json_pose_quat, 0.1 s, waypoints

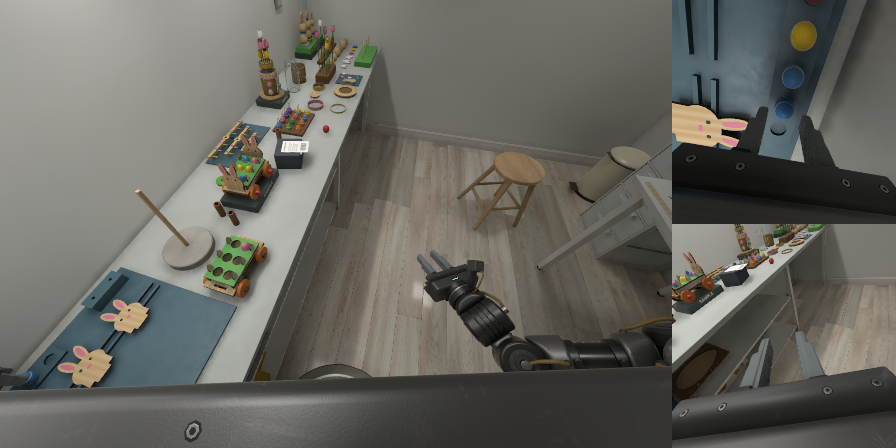R 441 -261 149, 91 25 -34, 27 -96 0, 30. L 204 754 68, 0 0 -100, 33 94 0, 40. Base. Camera 122 -3 750, 59 -2 -81, -3 -100 0
{"right": {"position": [0.441, -0.261, 0.149], "rotation": [0.078, -0.812, -0.109, -0.568], "gripper": 0.030}, "left": {"position": [0.204, 0.754, 0.068], "rotation": [0.000, -0.167, -0.986, 0.000], "gripper": 0.040}, "base": [0.000, 0.000, 0.000]}

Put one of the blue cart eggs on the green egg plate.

{"right": {"position": [0.442, -0.261, 0.148], "rotation": [0.079, -0.813, -0.109, -0.567]}, "left": {"position": [0.204, 0.755, 0.052], "rotation": [0.000, -0.167, -0.986, -0.001]}}
